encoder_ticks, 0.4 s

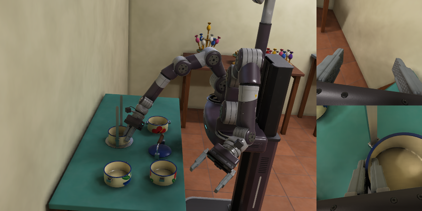R joints -11 29 66 51 -87 -28 -130, 556 15 43, 41 55 -72, 82 -57 4, 12. L joints 88 -8 46 121 -52 -53 -141, 212 568 252, 65 65 -40, 76 -55 34, 94. Torso joints 638. Base. Camera 366 1375 877, 2 -91 -42, -100 -4 5
1920,2377,2802,2631,1062,1733,569,12,3052,1961,2568,3426,1455,1449,447,94,638,0,0,2048

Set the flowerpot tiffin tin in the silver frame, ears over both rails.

1921,2381,2800,2628,1062,1733,570,42,3052,1961,2568,3426,1456,1449,448,94,638,0,0,2048
